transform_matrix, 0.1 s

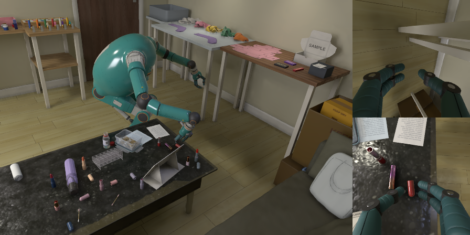R 462 -495 471, -32 30 -90, 64 76 3, 28, tips 0 -23 145, 12 22 147, -12 22 147. L 560 414 456, 46 19 -87, 67 56 48, 27, tips 0 23 145, 12 -21 146, -12 -21 146. Base. Camera 548 -1840 1438, -8 85 -51, 99 13 6
right matrix: -0.696 0.644 -0.318 0.462 0.571 0.764 0.299 -0.495 0.436 0.027 -0.900 0.471; gripper: 0.028; thumb: 0.000 -0.023 0.145; index: 0.012 0.022 0.147; middle: -0.012 0.022 0.147
left matrix: -0.576 0.673 0.464 0.560 0.806 0.561 0.187 0.414 -0.135 0.482 -0.866 0.456; gripper: 0.027; thumb: 0.000 0.023 0.145; index: 0.012 -0.021 0.146; middle: -0.012 -0.021 0.146
base: 0.000 0.000 0.000

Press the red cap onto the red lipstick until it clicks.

right matrix: -0.732 0.604 -0.315 0.464 0.529 0.796 0.294 -0.495 0.428 0.049 -0.902 0.462; gripper: 0.029; index: 0.012 0.022 0.146
left matrix: -0.576 0.672 0.465 0.560 0.806 0.561 0.187 0.414 -0.135 0.482 -0.865 0.457; gripper: 0.028; thumb: 0.000 0.024 0.145; index: 0.012 -0.022 0.146; middle: -0.012 -0.022 0.146
